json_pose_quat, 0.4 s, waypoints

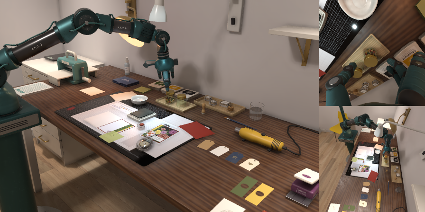R 720 -377 103, 12 -8 -99, 71 71 3, 78, tips 0 -50 145, 35 100 132, 12 46 146, -12 46 146, -35 96 135. Camera -349 -1378 607, 65 65 -39, 70 -71 0
{"arm": {"position": [0.720, -0.377, 0.103], "rotation": [0.071, 0.384, 0.921, -0.011], "gripper": 0.078, "thumb": [0.000, -0.050, 0.145], "index": [0.035, 0.100, 0.132], "middle": [0.012, 0.046, 0.146], "ring": [-0.012, 0.046, 0.146], "little": [-0.035, 0.096, 0.135]}}

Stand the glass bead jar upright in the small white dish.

{"arm": {"position": [0.727, -0.386, 0.070], "gripper": 0.055, "thumb": [0.000, -0.037, 0.144], "index": [0.035, 0.102, 0.129], "middle": [0.012, 0.034, 0.146], "ring": [-0.012, 0.034, 0.146], "little": [-0.035, 0.103, 0.129]}}
